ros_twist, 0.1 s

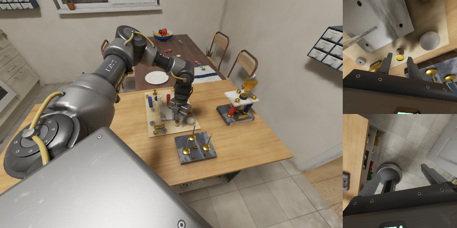R 528 -352 265, 0 0 -100, 0 -100 0, 110. L 492 335 55, -17 -3 -98, 12 -99 0, 40. Base. Head 41 48. Camera 110 52 631, 51 44 -74, 65 -76 0

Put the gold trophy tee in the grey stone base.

right_twist: {linear: {x: 0.000, y: 0.000, z: 0.000}, angular: {x: 0.00, y: 0.00, z: 0.00}}
right_gripper: {position: 0.110}
left_twist: {linear: {x: 0.000, y: 0.000, z: 0.000}, angular: {x: 0.00, y: 0.00, z: 0.00}}
left_gripper: {position: 0.040}
cmd_vel: {linear: {x: 0.000, y: 0.000}, angular: {z: 0.00}}
head: {pan: 0.00, tilt: 0.00}
